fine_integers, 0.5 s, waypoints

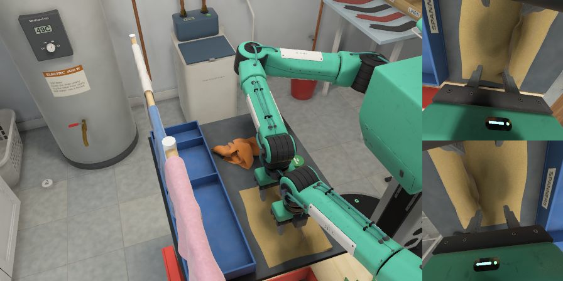R 510 -20 57, 0 -1 -100, 100 0 0, 50. L 512 101 57, 0 -1 -100, -100 1 0, 47. Base. Camera 831 517 923, -17 -68 -71, -95 29 -5
51006,-2042,5667,22234,22161,-122,5031,51162,10051,5714,22044,-22271,68,4657,0,0,0

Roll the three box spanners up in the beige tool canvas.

56707,-2083,4188,22213,22137,-144,4131,56952,9952,4207,22089,-22323,67,3957,-8,0,0
